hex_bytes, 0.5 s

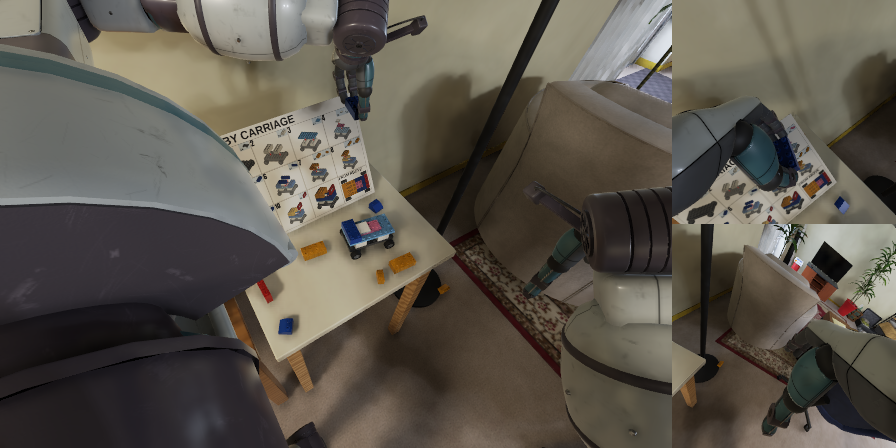R 382 457 246, 0 100 0, 85 0 52, 119, tips 21 -14 152, 30 130 154, 6 130 155. L 47 391 641, 12 99 4, 32 0 -95, 58, tips 22 -19 153, 30 -97 154, 5 -98 154. Base. Head 58 53. Camera 1457, 0 80 60, 100 0 0

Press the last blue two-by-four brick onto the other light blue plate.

80080080080080080000080080080080080080080080080088DCC7AFF7FA8037DDA38800800800800800800800800800800800800800800
